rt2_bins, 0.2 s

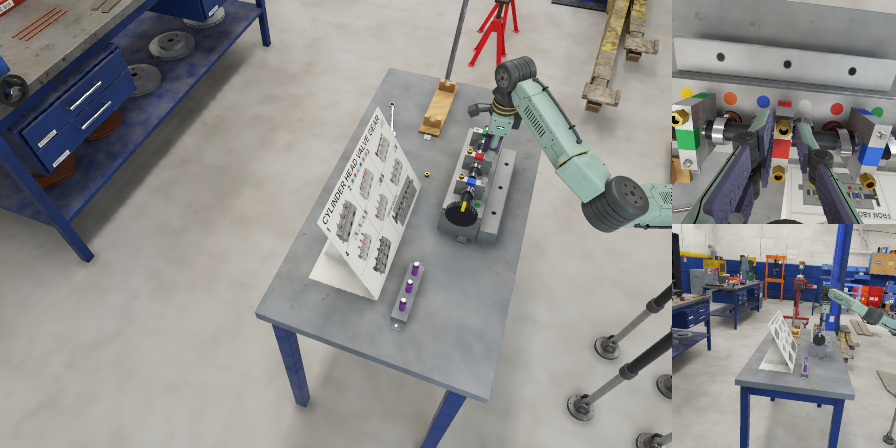R 745 131 181, 0 0 -100, -35 94 0, 21. Base. Camera 499 1117 1107, 38 -47 -80, -80 -60 -3

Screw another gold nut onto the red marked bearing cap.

0 127 129 128 128 128 215 210 128 128 128
